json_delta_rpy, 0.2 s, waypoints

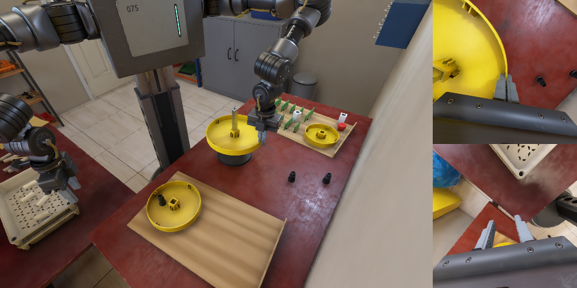R 382 -423 151, 0 0 -100, -97 22 0, 42. L 476 217 122, 0 1 -100, 85 52 0, 1. Base. Camera 938 -217 679, -65 34 -68, 50 87 -5

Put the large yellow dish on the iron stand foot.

{"right": {"position": {"x": -0.2, "y": -0.1, "z": -0.6}, "rotation": {"roll": 0.0, "pitch": 0.1, "yaw": 0.0}}, "left": {"position": {"x": 0.2, "y": 0.0, "z": -37.1}, "rotation": {"roll": -0.3, "pitch": 0.1, "yaw": 0.1}, "grip": 0.00}, "base": {"forward": -0.1, "left": 0.0, "turn_left": 0.0}}
